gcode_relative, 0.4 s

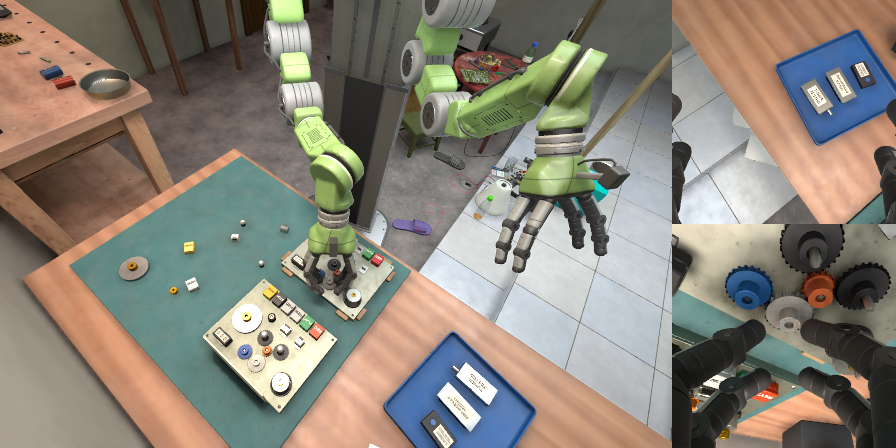R 587 141 897, 40 15 -91, -38 92 -1, 22, tips 19 -19 147, 18 19 147, -18 17 146, -18 -17 147. L 509 469 1120, 53 36 -77, 56 -83 0, 126, tips 18 74 147, 18 -74 147, -18 -74 147, -18 74 147. Base. Camera 886 220 1518, -58 -16 -80, -35 93 8

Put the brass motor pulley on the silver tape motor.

T1 G91 G1 X0.0 Y-1.3 Z6.9 A0.0 B0.0 C0.0 S23.0
T1 M100 (index) 0.0 -1.9 -0.6
T1 M100 (middle) 0.0 1.0 0.3
T1 M100 (ring) 0.0 -0.9 -0.1
